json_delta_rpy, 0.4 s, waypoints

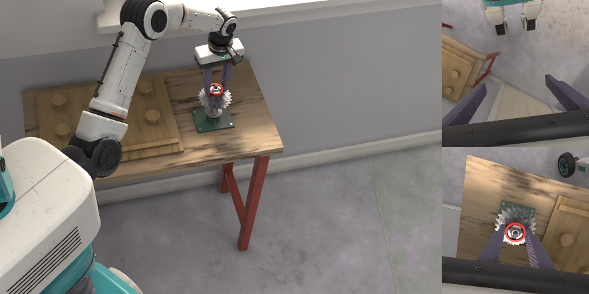R 96 -749 149, 0 -1 -100, 52 85 0, 43. L 371 -37 394, 0 0 -100, 0 100 0, 128. Camera -546 210 1403, 32 -51 -80, -79 -61 7

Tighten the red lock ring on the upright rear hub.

{"right": {"position": {"x": -0.1, "y": -0.1, "z": 0.1}, "rotation": {"roll": 0.1, "pitch": 0.2, "yaw": -10.3}, "grip": 0.41}, "left": {"position": {"x": 0.1, "y": -0.4, "z": 0.0}}}
